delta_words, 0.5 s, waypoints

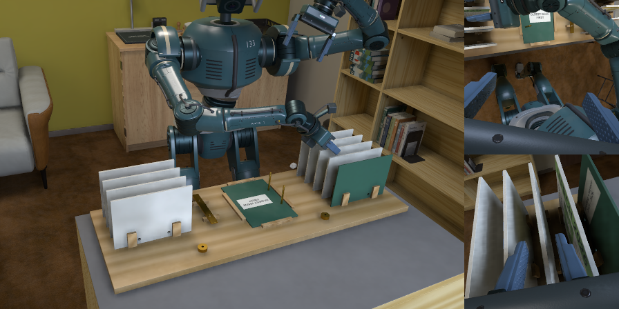R 351 614 1208, 68 65 34, 43 2 -90, 36. L 238 341 1311, -35 90 -24, -92 -38 -9, 110. Base. Camera 1609, 3 48 88, 100 -6 0

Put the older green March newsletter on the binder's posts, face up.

R down 12 near 1 tipnear 1 L right 0
